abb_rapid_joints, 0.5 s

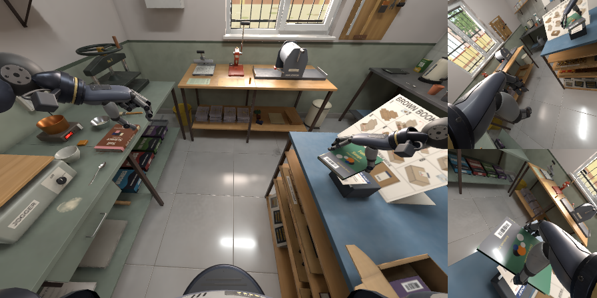R joints 27 91 -29 103 102 -52 -19, 477 -450 175, 0 0 -100, 89 46 0, 96, tips 1 -13 119, 22 113 121, 3 108 123, -13 105 120, -31 110 98. L joints 120 75 -105 111 -63 51 161, 501 250 326, 17 -20 -96, -62 74 -26, 36, tips 15 -21 124, 24 -72 126, 6 -72 125, -10 -40 66, -21 -39 60. Torso joints 726. Base. Head 0 46. Camera 128 0 589, 70 0 -72, 0 -100 0
T_ROB_R: MoveAbsJ [26.9,91.4,-29.1,102.8,102.1,-52.2,-19.4], vmax, fine, tool0;
T_ROB_R: g_MoveTo 96.0;
T_ROB_R: Set_thumb [1.3,-13.1,119.4];
T_ROB_R: Set_index [21.7,112.5,121.3];
T_ROB_R: Set_middle [3.4,107.8,122.7];
T_ROB_R: Set_ring [-13.2,105.1,119.9];
T_ROB_R: Set_little [-30.7,110.3,98.3];
T_ROB_L: MoveAbsJ [120.1,75.4,-104.5,110.9,-62.7,50.7,161.5], vmax, fine, tool0;
T_ROB_L: g_MoveTo 36.2;
T_ROB_L: Set_thumb [14.9,-20.9,124.0];
T_ROB_L: Set_index [23.9,-72.0,125.6];
T_ROB_L: Set_middle [6.4,-72.2,125.1];
T_ROB_L: Set_ring [-10.3,-40.4,66.3];
T_ROB_L: Set_little [-21.1,-39.0,59.5];
Set_torso [725.9];
Set_base [0.0,0.0,0.0];
Set_head [0.0,45.8];

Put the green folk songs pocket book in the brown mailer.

T_ROB_R: MoveAbsJ [27.0,91.0,-28.9,102.6,101.7,-52.6,-19.3], vmax, fine, tool0;
T_ROB_R: g_MoveTo 93.4;
T_ROB_R: Set_thumb [-0.7,2.0,121.4];
T_ROB_R: Set_index [21.8,111.0,121.7];
T_ROB_R: Set_middle [3.6,98.7,123.6];
T_ROB_R: Set_ring [-12.2,90.4,122.4];
T_ROB_R: Set_little [-30.7,110.5,98.6];
T_ROB_L: MoveAbsJ [120.0,75.2,-104.6,110.7,-62.6,50.6,161.4], vmax, fine, tool0;
T_ROB_L: g_MoveTo 36.4;
T_ROB_L: Set_thumb [14.5,-20.1,124.4];
T_ROB_L: Set_middle [6.6,-71.4,125.4];
T_ROB_L: Set_ring [-10.4,-40.2,66.6];
T_ROB_L: Set_little [-21.4,-39.5,58.9];
Set_base [-43.1,0.0,-0.2];
